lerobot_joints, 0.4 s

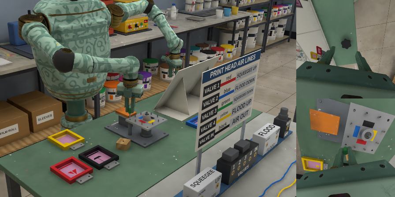R joints 79 13 -97 88 -130 95 -69, 427 -12 141, -1 0 -100, 89 46 0, 14. L joints 60 103 -99 106 101 -57 87, 215 567 100, 1 0 -100, -92 38 0, 64. Torso joints 478. Base. Camera 1481 -1060 830, -62 68 -39, 73 68 3
{"right_j1.pos": 79.4, "right_j2.pos": 12.5, "right_j3.pos": -97.3, "right_j4.pos": 87.5, "right_j5.pos": -130.5, "right_j6.pos": 95.1, "right_j7.pos": -69.0, "right_grip.pos": 13, "left_j1.pos": 59.8, "left_j2.pos": 103.2, "left_j3.pos": -98.8, "left_j4.pos": 105.9, "left_j5.pos": 100.7, "left_j6.pos": -57.2, "left_j7.pos": 86.5, "left_grip.pos": 58, "t1.pos": 477.9, "forward.pos": 0.0, "left.pos": 0.0, "turn_left.pos": 0.0}

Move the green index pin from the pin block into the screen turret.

{"right_j1.pos": 77.9, "right_j2.pos": 12.2, "right_j3.pos": -97.8, "right_j4.pos": 86.3, "right_j5.pos": -131.3, "right_j6.pos": 93.4, "right_j7.pos": -68.6, "right_grip.pos": 8, "left_j1.pos": 59.8, "left_j2.pos": 103.2, "left_j3.pos": -98.8, "left_j4.pos": 105.9, "left_j5.pos": 100.7, "left_j6.pos": -57.2, "left_j7.pos": 86.5, "left_grip.pos": 58, "t1.pos": 477.9, "forward.pos": 0.1, "left.pos": -0.1, "turn_left.pos": 0.0}
